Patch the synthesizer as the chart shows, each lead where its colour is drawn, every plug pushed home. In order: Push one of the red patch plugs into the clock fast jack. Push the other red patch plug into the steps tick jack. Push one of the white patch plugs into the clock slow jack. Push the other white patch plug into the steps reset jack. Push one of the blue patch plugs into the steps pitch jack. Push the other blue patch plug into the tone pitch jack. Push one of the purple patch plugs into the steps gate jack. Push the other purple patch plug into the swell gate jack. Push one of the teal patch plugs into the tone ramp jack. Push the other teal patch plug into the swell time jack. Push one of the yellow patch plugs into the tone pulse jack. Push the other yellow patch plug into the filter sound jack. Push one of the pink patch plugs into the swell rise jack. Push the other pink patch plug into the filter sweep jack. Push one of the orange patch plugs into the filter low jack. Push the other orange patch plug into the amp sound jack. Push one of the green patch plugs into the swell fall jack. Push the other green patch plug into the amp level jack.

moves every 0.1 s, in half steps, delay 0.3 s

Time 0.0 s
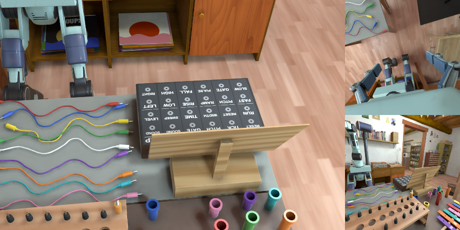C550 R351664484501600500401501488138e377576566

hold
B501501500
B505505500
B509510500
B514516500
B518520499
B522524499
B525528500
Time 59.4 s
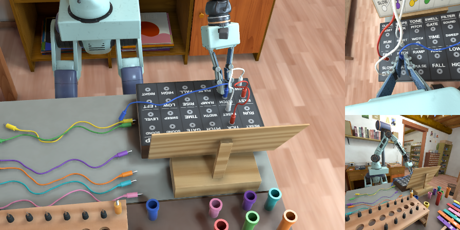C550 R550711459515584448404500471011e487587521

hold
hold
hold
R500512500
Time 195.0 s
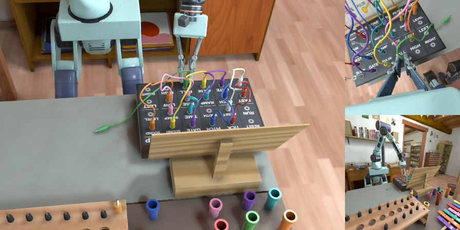C550 R521710468497585447400500506011e470582512

R499530497
hold
R499524497
hold
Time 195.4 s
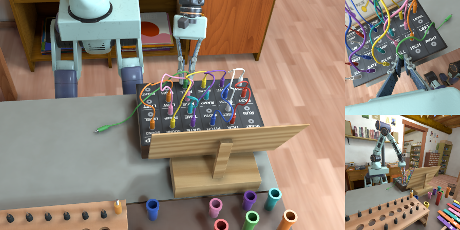C550 R521712468497584446400500506011e471583511

hold
R498514499
R500504500504500501510
R500502500504500501509
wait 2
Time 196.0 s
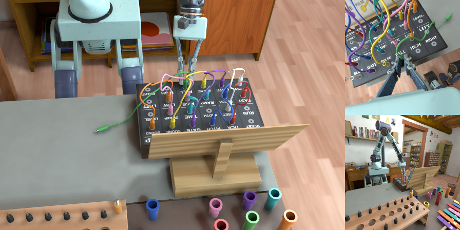C550 R521712468497584446400500506011e471583511

hold
Re493502483
Re489506469
Re487508462
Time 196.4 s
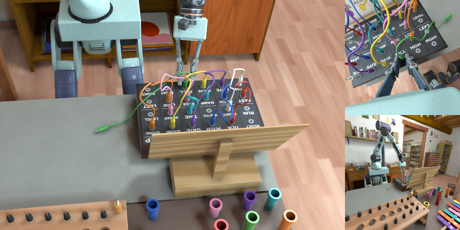C550 R521712468496585448400499506020e471583511

R500502500e485510460
Re485512455
Re485516453
Re484518451
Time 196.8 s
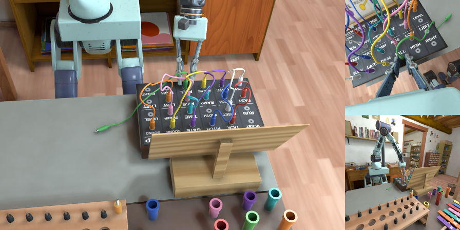C550 R522712468497585448400499506020e469584505

Re483522448
Re482526444
R499498502e483524453
R501492504e489508480
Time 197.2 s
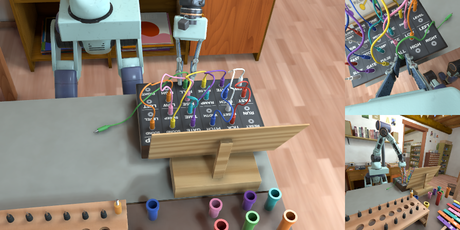C550 R522712468497585448400499505020e466587495

R496482511e487492507
R492466519501498503500
R480454519505494504500
R462450513506490506500
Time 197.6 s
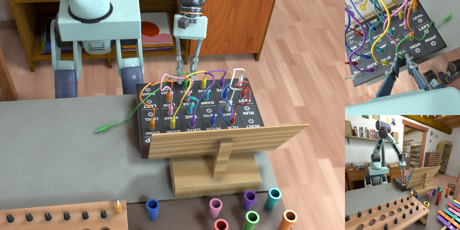C550 R522711469497585448400500505020e463592487

R448456505506488508500e430460562
R440468496504490508500e436464570
R439480487505492506500e443474562
R434488482505492506500e427496511
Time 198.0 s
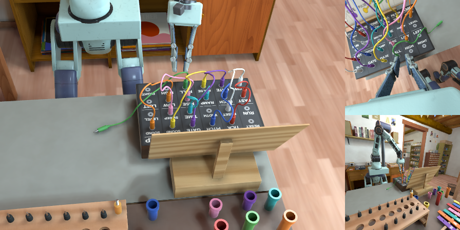C550 R515701472497587450400496500020e454584496

R423492472504492508500e403518468
R414492461504492508500e390530462
R412494454504494508500e387534473
R411496449502494507500e393536486
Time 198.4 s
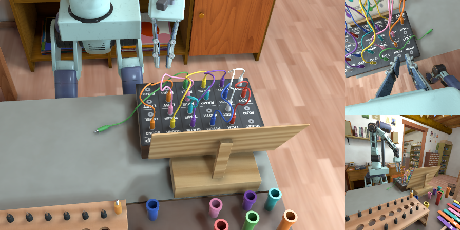C550 R501697469496588453401491492020e438579506

R414500446502492507500
R414502446502492507500
R414506448502494507500
R410508451502494507500
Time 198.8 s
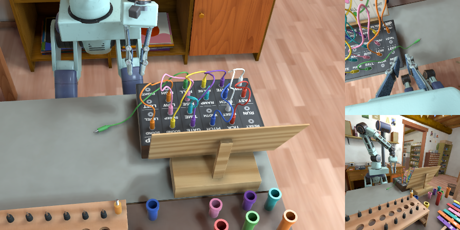C550 R482696459495589455402487485020e413587500

R407514456502492507500
R408518465502492507500e431540533
R408524471502492507500e439538535
R408528478501492509500e446534538
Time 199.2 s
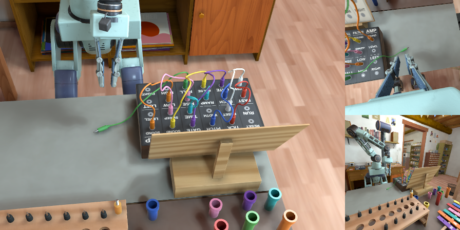C550 R463697448494590457404484479020e394596503

R419528485501490509500
R435526492501490509500
R453520496502494507500
R473512500503496505500
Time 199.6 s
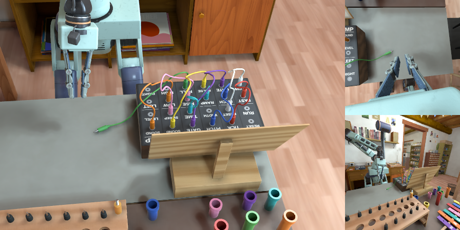C550 R444702442493591459406480472020e379605511

R489504501
hold
hold
R507500498501494504524
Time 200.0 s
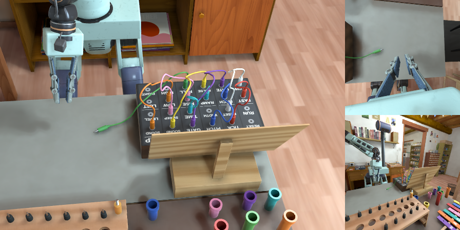C550 R435706441492591460409477467020e374609516

R516500497506486508500
R527502494512476516500
R538504491516466524500e541488429
R547506490520458529500e553490412
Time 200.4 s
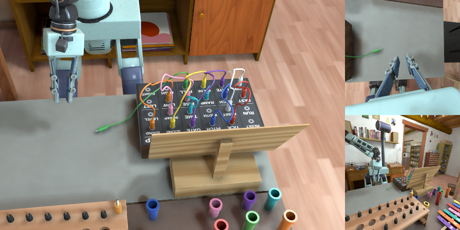C550 R436706441491591460410475464027e375608515

R554508489523452532500e565492405
R555510490523448534500e573498406
R555512490523448534500e577506407
R551514491525450535500e579512414
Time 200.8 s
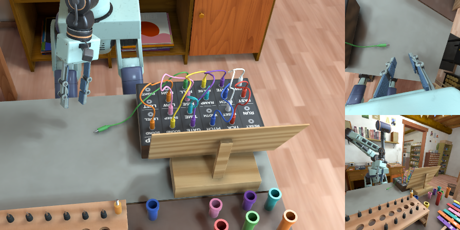C550 R444707439483594469430467437044e383606501

R550518493525448535500e582518419
R545520495523448532500e579524428
R539522495523450532500e576526438
R535524496523448534500e576530444
